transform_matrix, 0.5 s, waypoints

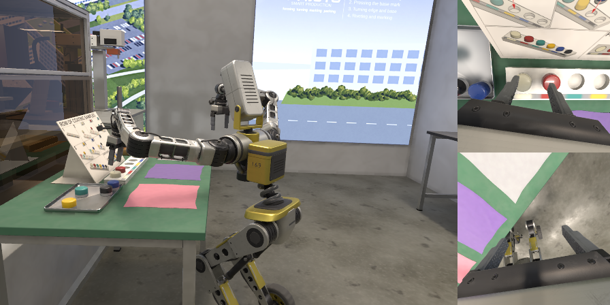R 352 -197 204, 0 0 -100, 0 -100 0, 110. L 489 383 88, 18 9 -98, 44 -90 0, 59. Base. Camera -725 1209 460, 57 -79 -22, -81 -59 5
right matrix: 1.000 0.000 0.000 0.352 0.000 -1.000 0.000 -0.197 0.000 0.000 -1.000 0.204; gripper: 0.110
left matrix: 0.878 0.445 0.178 0.489 0.436 -0.896 0.088 0.383 0.199 0.000 -0.980 0.088; gripper: 0.059
base: 0.000 0.000 0.000

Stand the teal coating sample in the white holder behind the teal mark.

left matrix: 0.729 0.668 0.147 0.430 0.655 -0.744 0.131 0.511 0.197 0.001 -0.980 0.085
